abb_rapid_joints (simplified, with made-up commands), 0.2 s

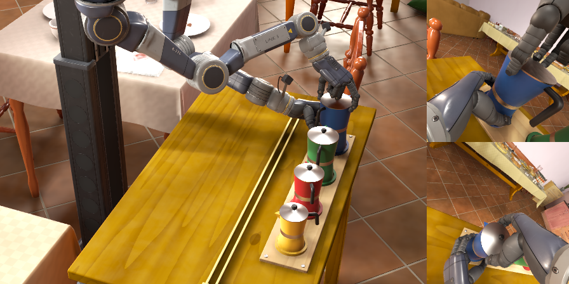R joints -35 57 -20 44 -15 -81 61, 584 144 162, 0 0 -100, 98 -20 0, 81, tips 16 2 124, 24 98 125, 6 98 125, -10 43 56, -22 41 51. L joints -14 1 2 77 -60 -23 138, 581 149 51, 75 -46 -48, -52 -85 0, 78, tips 15 2 124, 24 -90 125, 6 -91 125, -10 -41 57, -22 -41 51. Torso joints 643. Base. Camera 827 -1453 1159, -29 76 -59, 93 36 0
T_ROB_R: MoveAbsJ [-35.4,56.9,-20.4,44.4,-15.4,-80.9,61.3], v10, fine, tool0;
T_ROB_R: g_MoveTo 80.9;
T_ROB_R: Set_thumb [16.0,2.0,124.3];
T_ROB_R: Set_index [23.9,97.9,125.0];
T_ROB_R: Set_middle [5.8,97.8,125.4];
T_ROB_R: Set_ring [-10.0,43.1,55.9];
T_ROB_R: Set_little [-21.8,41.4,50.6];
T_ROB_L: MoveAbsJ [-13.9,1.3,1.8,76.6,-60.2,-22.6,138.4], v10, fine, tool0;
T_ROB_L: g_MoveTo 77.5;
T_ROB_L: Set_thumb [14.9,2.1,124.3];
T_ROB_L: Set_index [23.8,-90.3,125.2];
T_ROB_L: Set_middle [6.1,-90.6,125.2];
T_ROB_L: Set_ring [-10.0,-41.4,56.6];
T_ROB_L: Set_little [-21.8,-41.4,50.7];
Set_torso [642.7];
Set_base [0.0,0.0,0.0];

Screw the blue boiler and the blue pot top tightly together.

T_ROB_R: MoveAbsJ [-28.4,51.2,-20.3,55.4,-2.9,-72.3,31.7], v300, fine, tool0;
T_ROB_R: g_MoveTo 66.1;
T_ROB_R: Set_thumb [18.0,48.9,115.3];
T_ROB_R: Set_index [21.5,69.8,126.0];
T_ROB_R: Set_middle [5.8,73.3,123.2];
T_ROB_R: Set_ring [-10.1,43.3,55.7];
T_ROB_R: Set_little [-21.4,41.5,50.6];
T_ROB_L: MoveAbsJ [-13.9,1.3,1.8,76.5,-60.3,-22.5,138.5], v10, fine, tool0;
T_ROB_L: g_MoveTo 92.6;
T_ROB_L: Set_thumb [14.9,8.6,124.3];
T_ROB_L: Set_index [23.8,-99.4,125.2];
T_ROB_L: Set_middle [6.1,-100.5,125.2];
T_ROB_L: Set_ring [-10.0,-40.9,60.1];
T_ROB_L: Set_little [-21.3,-39.5,54.2];
Set_base [0.0,-0.1,0.0];
